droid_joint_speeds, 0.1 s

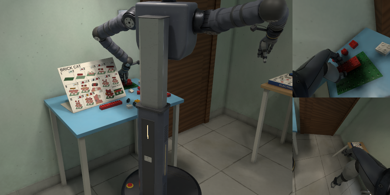R joints 66 128 -80 131 111 -40 -26, 290 -451 373, 0 0 -100, 94 34 0, 96, tips 15 -12 123, 21 106 124, 4 106 125, -13 107 122, -28 104 102. L joints 22 71 -71 90 17 -56 121, 386 535 37, 0 0 -100, -46 -89 0, 25, tips 15 -26 124, 24 -66 125, 7 -66 125, -10 -43 56, -22 -41 51. Torso joints 831. Base. Camera -1205 -596 722, 80 46 -39, 50 -87 -1

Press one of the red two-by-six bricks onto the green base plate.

[0.00, 0.01, 0.00, 0.00, 0.00, 0.00, 0.00, 0.00, 0.000, 0.000, 0.000, 0.000, 0.000, 0.000, 0.000, 0.000, 0.000, 0.000, 0.000, 0.000, 0.000, 0.000, 0.000, -0.01, -0.03, 0.00, -0.04, -0.02, 0.02, 0.01, 0.89, 0.000, 0.000, 0.000, 0.000, 0.000, 0.000, 0.000, 0.000, 0.000, 0.000, 0.000, 0.000, 0.000, 0.000, 0.000, 0.000, 0.000, 0.000, 0.00]
